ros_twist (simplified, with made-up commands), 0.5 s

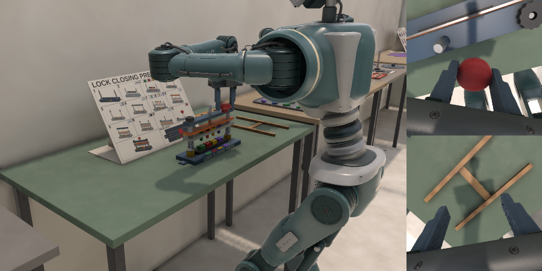R 422 -298 181, 9 15 -99, 86 -51 0, 70. L 354 34 171, 0 0 -100, -51 -86 0, 41. Base. Camera -376 1066 502, 59 -74 -33, -78 -62 0

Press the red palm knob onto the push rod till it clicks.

right_twist: {linear: {x: 0.000, y: 0.000, z: 0.000}, angular: {x: 0.00, y: 0.00, z: 0.00}}
right_gripper: {position: 0.070}
left_twist: {linear: {x: 0.084, y: 0.050, z: 0.066}, angular: {x: 0.00, y: 0.00, z: 0.00}}
left_gripper: {position: 0.032}
cmd_vel: {linear: {x: 0.000, y: 0.000}, angular: {z: 0.000}}
